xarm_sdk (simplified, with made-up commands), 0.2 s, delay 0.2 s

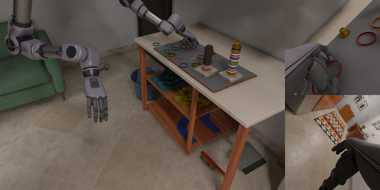R 299 -289 766, -8 -23 -97, 89 -46 3, 96, tips 15 -12 123, 26 105 124, 5 106 125, -16 106 122, -40 102 103. L 322 568 681, 0 0 -100, -66 -75 0, 28, tips 15 -17 108, 23 -75 110, 5 -44 67, -12 -41 60, -27 -39 55. Base. Camera 855 -779 1363, -45 66 -59, 84 54 -4
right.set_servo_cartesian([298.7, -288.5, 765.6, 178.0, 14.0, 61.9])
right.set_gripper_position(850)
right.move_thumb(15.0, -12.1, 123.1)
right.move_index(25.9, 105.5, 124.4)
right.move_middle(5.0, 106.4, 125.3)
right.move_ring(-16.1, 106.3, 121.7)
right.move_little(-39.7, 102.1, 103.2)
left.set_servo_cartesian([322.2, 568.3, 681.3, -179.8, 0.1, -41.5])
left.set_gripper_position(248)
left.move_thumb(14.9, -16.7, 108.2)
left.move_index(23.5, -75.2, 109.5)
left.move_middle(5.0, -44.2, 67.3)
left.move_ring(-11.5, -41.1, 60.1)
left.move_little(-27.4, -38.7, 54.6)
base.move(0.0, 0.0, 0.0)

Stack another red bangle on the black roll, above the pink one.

right.set_servo_cartesian([298.8, -288.3, 765.6, 178.0, 14.0, 61.9])
right.move_thumb(15.0, -12.0, 123.1)
right.move_index(25.9, 105.4, 124.4)
right.move_middle(5.0, 106.3, 125.3)
right.move_ring(-16.1, 106.2, 121.8)
right.move_little(-39.7, 102.0, 103.2)
left.set_servo_cartesian([322.5, 568.6, 686.8, -179.9, 0.1, -41.5])
left.set_gripper_position(116)
left.move_thumb(15.4, -20.3, 107.6)
left.move_index(23.6, -71.3, 108.7)
left.move_middle(5.0, -44.3, 67.2)
left.move_ring(-11.4, -41.2, 60.1)
left.move_little(-27.2, -38.8, 54.7)
base.move(0.1, -0.1, 0.0)
